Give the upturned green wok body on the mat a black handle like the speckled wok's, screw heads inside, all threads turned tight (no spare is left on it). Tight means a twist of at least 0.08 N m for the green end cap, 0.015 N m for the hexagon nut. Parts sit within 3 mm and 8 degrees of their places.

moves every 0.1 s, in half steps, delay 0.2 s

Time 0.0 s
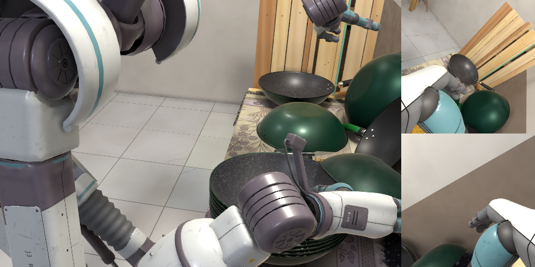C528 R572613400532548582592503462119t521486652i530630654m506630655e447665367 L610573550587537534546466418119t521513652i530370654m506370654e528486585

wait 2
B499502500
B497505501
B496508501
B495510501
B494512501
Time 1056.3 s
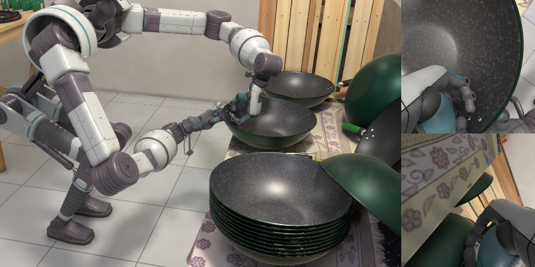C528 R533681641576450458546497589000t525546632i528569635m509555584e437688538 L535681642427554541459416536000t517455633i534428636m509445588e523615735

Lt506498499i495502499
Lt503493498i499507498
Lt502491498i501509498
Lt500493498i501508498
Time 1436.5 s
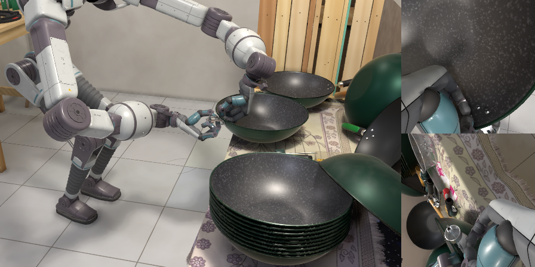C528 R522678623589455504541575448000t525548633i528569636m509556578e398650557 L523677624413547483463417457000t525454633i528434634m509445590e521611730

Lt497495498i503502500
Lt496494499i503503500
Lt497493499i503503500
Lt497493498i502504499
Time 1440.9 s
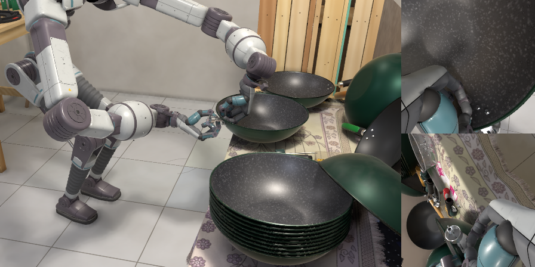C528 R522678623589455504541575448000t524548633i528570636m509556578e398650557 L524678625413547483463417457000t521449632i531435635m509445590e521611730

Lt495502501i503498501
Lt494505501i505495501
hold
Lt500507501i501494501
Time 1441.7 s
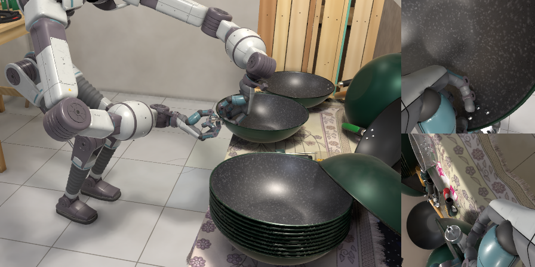C528 R522678623589455504541575448000t524548633i528570636m509556578e398650557 L524678625413547483463417457000t519457633i532428635m509445590e521611730

Lt503495499i499505499
Lt501492499i500508499
Lt500493499i501507499
Lt499495499
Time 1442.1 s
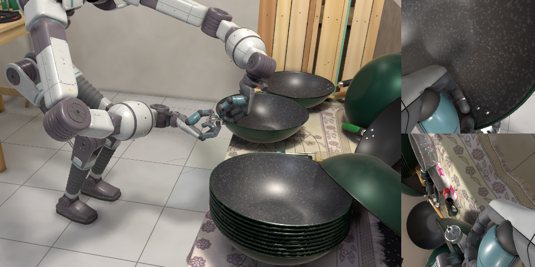C528 R522678623589455504541575448000t524548633i528570636m509556578e398650557 L524678625413547483463417457000t526455632i527431635m509445590e521611730

Lt498496499i501502499
Lt497497499i501502499
Lt496497499i502502499
Lt496496499i503503499
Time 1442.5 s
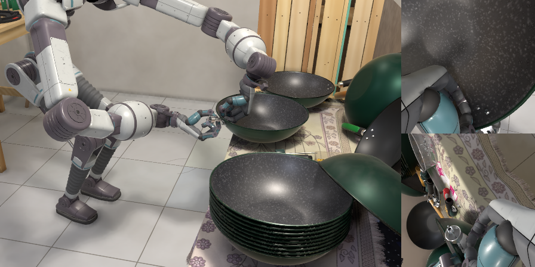C528 R522678623589455504541575448000t524548633i528570636m509556578e398650557 L524678625413547483463417457000t525451632i528435635m509445590e521611730

Lt496496499i503504499
Lt497496500i503504499
Lt498496500
Lt496501501i503499501
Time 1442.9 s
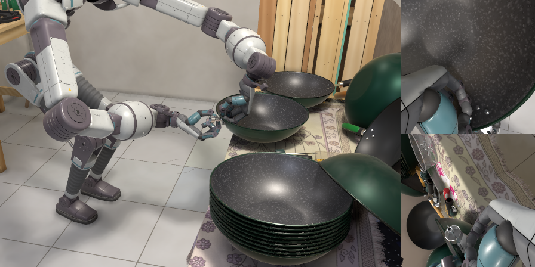C528 R522678623589455504541575448000t524548633i528570636m509556578e398650557 L524678625413547483463417457000t520449632i532436635m509445590e521611730

Lt494504501i504497501
Lt494505501i504495502
Lt498506501i503494501
Lt504507500i497494500
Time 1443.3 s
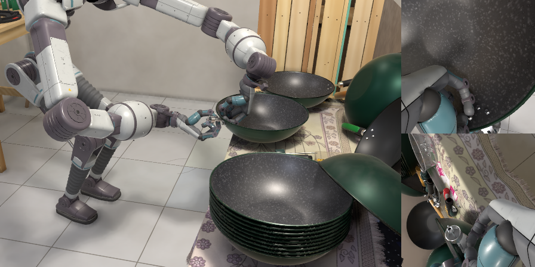C528 R522678623589455504541575448000t524548633i528570636m509556578e398650557 L524678625413547483463417457000t514451633i537435635m509445590e521611730

Lt510507500i492494500
Rt502504497i500494497 Lt512505500i490495500
Lt508501500i493499500
Lt504497499i497504499
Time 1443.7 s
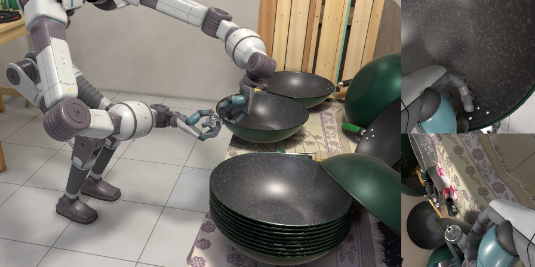C528 R522678623589455504541575448000t524548633i528570636m509556578e398650557 L524678625413547483463417457001t520457633i532428636m509445590e521611730

Lt502493499i500507499
Lt501492499i501508499
Lt500494499i501505499
Rt500502499i501494497 Lt498496499
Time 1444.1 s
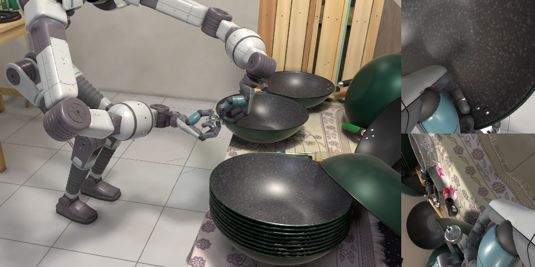C528 R522678623589455504541575448000t524548632i527569636m509556578e398650557 L524678625413547483463417457000t526455633i527432635m509445590e521611730

hold
Lt497498499i501502499
Lt497498499i502502499
Rt500502500 Lt497497499i503503499
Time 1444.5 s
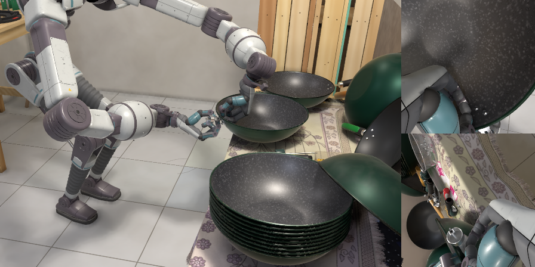C528 R522678623589455504541575448000t525551630i528567635m509556578e398650557 L524678625413547483463417457000t525451632i528434635m509445590e521611730

Lt497497499
Li502503499
Lt498497500
Lt496504501i503497501
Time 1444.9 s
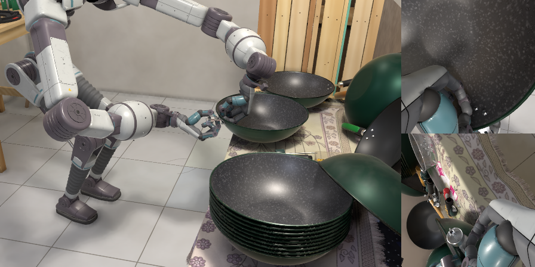C528 R522678623589455504541575448000t524551631i528567635m509556578e398650557 L524678625413547483463417457000t521450632i532436635m509445590e521611730

Lt495506501i504494501
Lt496507501i503494501
Lt501507501i499495500
Lt506505500i494496500
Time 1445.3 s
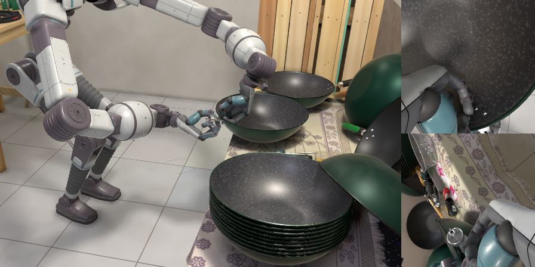C528 R522678623589455504541575448000t524551631i528567635m509556578e398650557 L524678625413547483463417457000t516454632i535431635m509445590e521611730

Lt509504500i492496500
Lt508501500i494499500
Lt504498500i497502500
Lt502494499i500506499
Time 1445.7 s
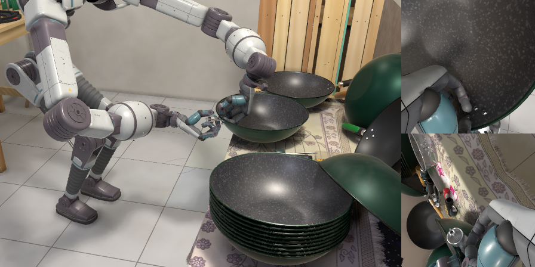C528 R522678623589455504541575448000t524551631i528567635m509556578e398650557 L524678625413547483463417457003t523459633i529427636m509445590e521611730

Lt501492499i501508499
Lt500494499
Lt499496499
hold
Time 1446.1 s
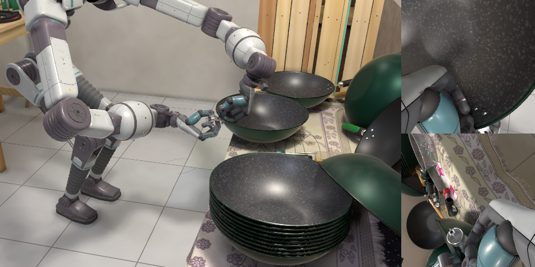C528 R522678623589455504541575448000t524551631i528567635m509556578e398650557 L524678625413547483463417457000t526453632i528433635m509445590e521611730

hold
Lt499498500
Li500502499
hold
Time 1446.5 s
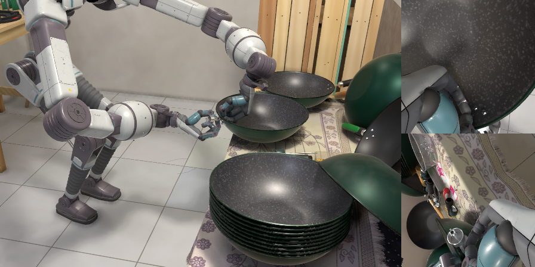C528 R522678623589455504541575448000t524551631i528567635m509556578e398650557 L524678625413547483463417457000t525451632i528434635m509445590e521611730

Lt499499499
Li501502499
Lt499504501i500496501
Lt499507501i501493501
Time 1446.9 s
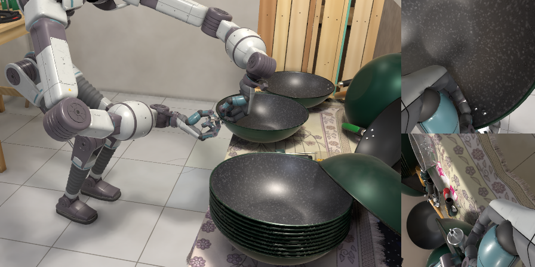C528 R522678623589455504541575448000t524551631i528567635m509556578e398650557 L524678625413547483463417457000t525451632i528434635m509445590e521611730

Lt499508501
Li500495500
Lt501503500i499498500
Lt502501500i498499500
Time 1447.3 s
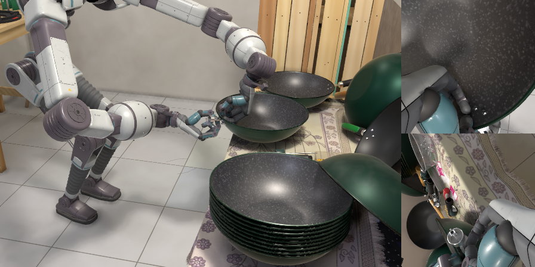C528 R522678623589455504541575448000t524551631i528567635m509556578e398650557 L524678625413547483463417457002t523459633i529427636m509445590e521611730

hold
Lt502498500i500502500
Lt501494499i500505499
Lt501492499i501508499
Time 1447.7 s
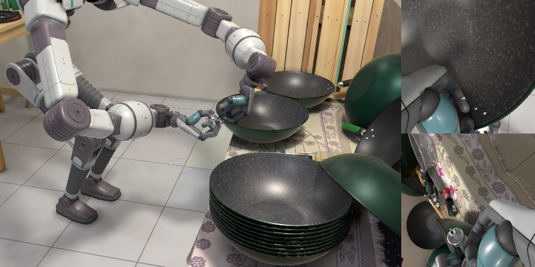C528 R522678623589455504541575448000t524551631i528567635m509556578e398650557 L524678625413547483463417457003t525459633i527427636m509445590e521611730

Lt500493499i501507499
Lt499495499
Li500502499
hold
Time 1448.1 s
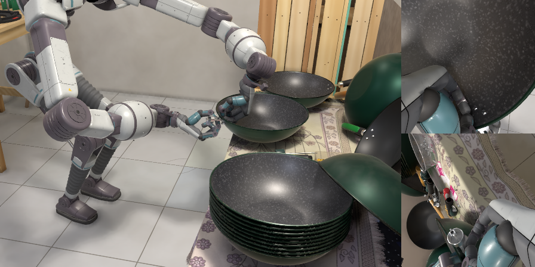C528 R522678623589455504541575448000t524551631i528567635m509556578e398650557 L524678625413547483463417457000t526452632i528434635m509445590e521611730

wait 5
Lt501499500
Lt501502500i500498500
Lt500506501i499494501
Lt500508501i499493501
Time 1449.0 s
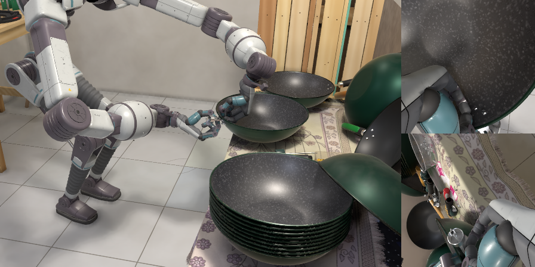C528 R522678623589455504541575448000t524551631i528567635m509556578e398650557 L524678625413547483463417457000t525451632i528434635m509445590e521611730

Lt499507501
Li501497500
Lt498501500
hold
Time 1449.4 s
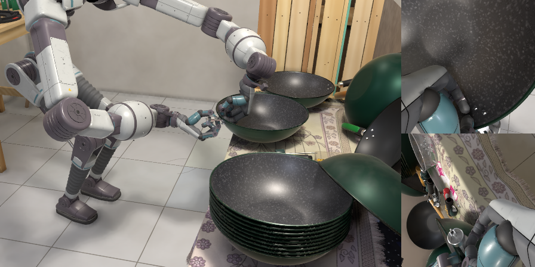C528 R522678623589455504541575448000t524551631i528567635m509556578e398650557 L524678625413547483463417457002t525459633i527427636m509445590e521611730

Lt501500500i499500500
Lt501499501i499499500m500500502
Lt500499501m500500503
Li499501500
R498500500t501500501i501497499m500499502 L502498500i500501500
R495500503t500496502i500502500m500499507 L506496501t500497499i500503499m500500498
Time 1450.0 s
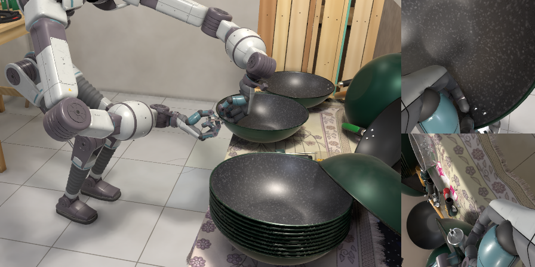C528 R522678623589455504541575448000t524551631i528567635m509556578e398650557 L524678625413547483463417457003t524459633i527426635m509445593e521611730

R494500501t500493502i499506500m500498512 L503494504499496506500t500498500i500501500m499500500
R496502501t500492502i499507500m500501509 L495492507495490515500t500498499i500502499m500500499
Rt500495501m500500507 L495496505495490515500t500499500i500499500m500500501
R498502500 L498498502497494507500
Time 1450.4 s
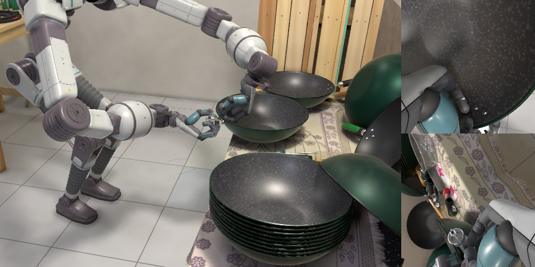C528 R521678623589455504541575448000t524545633i527572635m509554589e398650557 L524676625412542480469415457000t524457633i527428635m508445592e521612731

Rm500500502
Rm500500502
Rm500500501 L500500500
hold
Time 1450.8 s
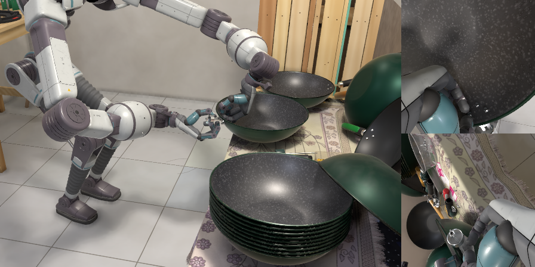C528 R521678623589455504541575448001t524543633i527574635m509555593e397650557 L523676625411539477473414458000t524456633i527427635m509445593e521613732

hold
R500498502
R503494504
hold
R500498502
hold
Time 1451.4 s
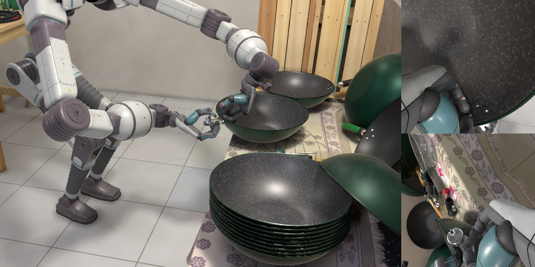C528 R521678624589455504541575448001t524543633i527574635m509555593e398650557 L523676625411539477473414458000t524456633i527427635m509445593e521613732

hold
R500502500502500502500i500499500 L497494496
Rt500504500i500496500 L493490493
R500502500t500505500i501495500 L493494493
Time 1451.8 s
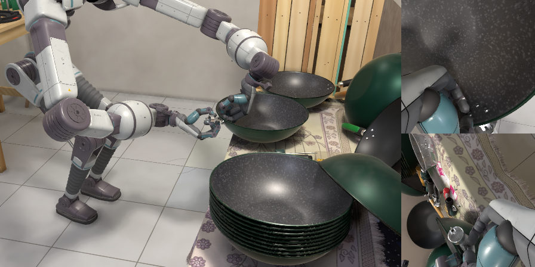C528 R521678624589455504540576448001t524543633i527574635m509555593e398650557 L523675625411539477473414458000t524456633i527427635m509445593e521613732

Ri501495500 L493500497
Rt500504500i501495500 L496504499
Rt500503500i500501500 L496504499i500500501
Rt500500499i500499499 L496502499
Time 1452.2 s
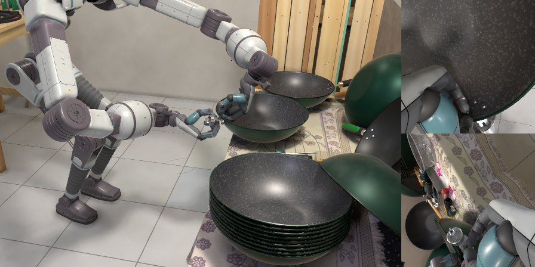C528 R521678624589455503540576449000t524547633i528570636m509555593e398650557 L522675624411540477473414458000t524456633i527428634m509445593e521613732

Rt500502497i500496497m500500497
Rt501503497i501494497m500499496 L496502499i499499502
hold
Rt501505498m500500496 Li499498502
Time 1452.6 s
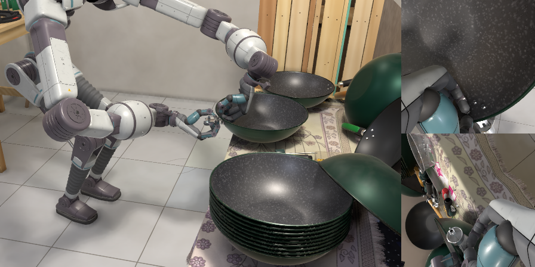C528 R521678624589455503540576449000t524547633i527569635m509554590e398650557 L522675624411540477473414458000t524456633i527428635m509445593e520613732

Rm500500496
Rt501504498i501496498m500500501
Rt500498500i501502500m500500505
Rt499495500i501505500m500500506 Li499497501
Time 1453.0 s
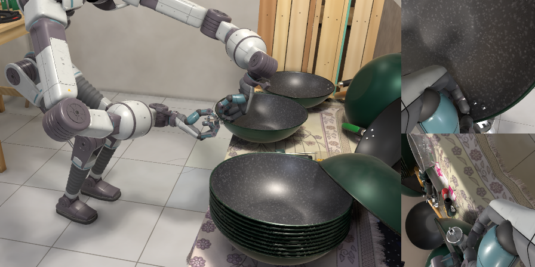C528 R521678624589455503540576449000t524547633i528569635m509554588e398650557 L522675624411540477473414458000t524456633i527428635m509445593e520613732

Rt497496500i503504500m500501505 Li499497501
Rt493499500i506501500m500501504
Rt490504500i508497500
Rt491506500i507495500m500500503
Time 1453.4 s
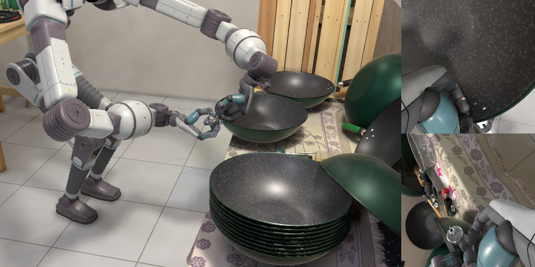C528 R521678624589455503540576449000t521543633i531573635m509555594e398650557 L522675624411540477473414458000t524456633i527427636m509445593e520613732

Rt496506500i503495500m500500502
Rt502506499i498494499
Rt506506499i495493498m500501501 Li500500501
Rt506504499i495494498
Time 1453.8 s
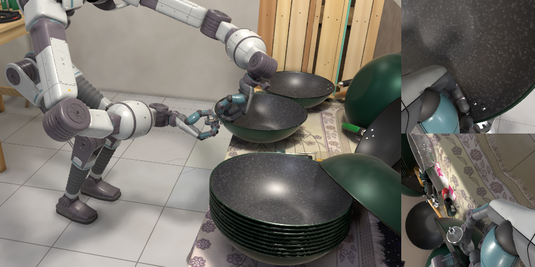C528 R521678624589455503540576449000t514550632i538567635m509555596e398650557 L521675624411539477473414458000t524456633i527426636m509445593e520613732

Rt505503500m500501501
Rt505502499i497496497
Rt506502499i497497497
Rt506501499i496497497m500500501 Li499500500
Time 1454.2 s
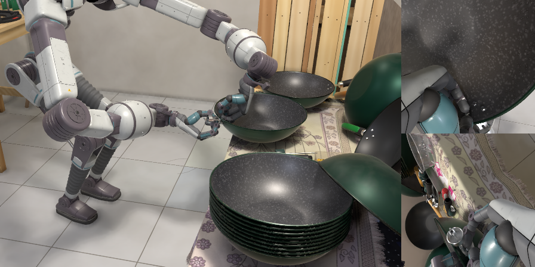C528 R521678624589455503540576449000t517551632i534566636m509556597e398650557 L522675624411539477473414458000t524456633i527426636m509445593e520613732

Rt506500499i496498498
Rt507501499
Rt508501498i498498499 Li500500499
Li500500499
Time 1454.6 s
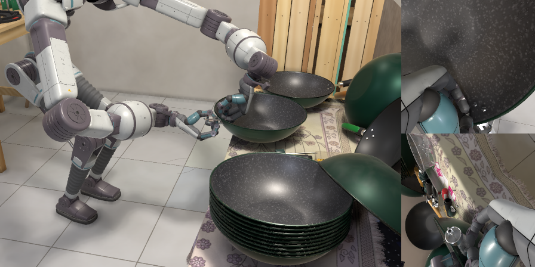C528 R521678624589455503540576449000t522550632i529566634m509556598e398650557 L521675624411539477473414458000t524456633i527427636m509445593e520613732

Rt503496501i498503501
Rt502493501i498506501
Rt502492501i498508501
Rt500494501i500506501
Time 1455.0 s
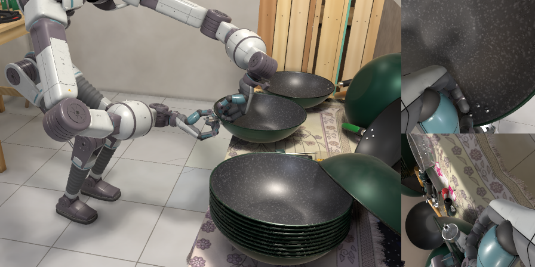C528 R521678624589455503540576449000t525548632i528568634m509556598e398650557 L521675624411539477473414458000t524456633i527427635m509445593e520614732

Rt494498501i504502501
Rt490502500i509498500
Rt488505500i510495500
Rt492506500i506495500
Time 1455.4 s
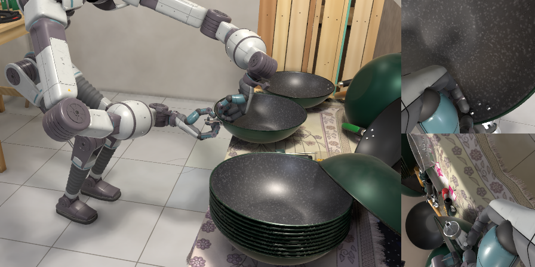C528 R521678624589455503540576449000t519544633i534572635m509556598e398650557 L521675624411539477473414458000t524456633i527427635m509445593e520614732

Rt499506500i501493499
Rt504507499i496493498
Rt506507498i495493498
Rt506505499i496495499
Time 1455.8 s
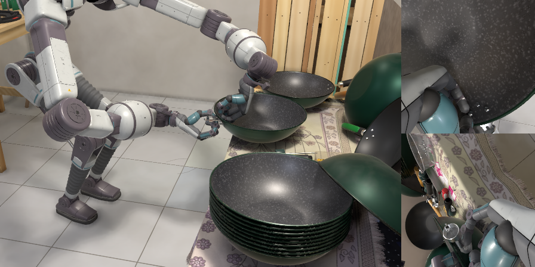C528 R521678624589455503540576449000t515550633i536566635m509556598e398650557 L521675624411539477473414458000t524456633i527427635m509445593e520614732

Rt506504498
Rt507504498i497497498
Rt507504497i496497497
Rt508503497i496497497
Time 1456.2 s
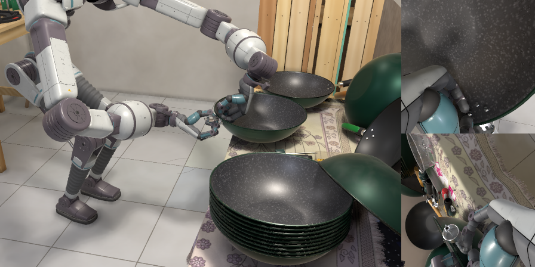C528 R521678624589455504540576449000t517549634i534566636m509556598e398650557 L521675624411539477473414458000t524456633i527427635m509445593e520614732

Rt508503497i497497497
Rt507503497i497497498
Rt505502498
hold
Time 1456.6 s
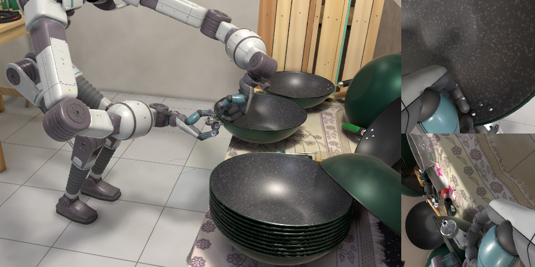C528 R521678624589455503540576449000t524550632i529566634m509556598e398650557 L521675624411539477473414458000t524456633i527427635m509445593e520614732

Rt502500499i499500500
Rt501496500i499504501
Rt501493501i499508501
Rt501493501
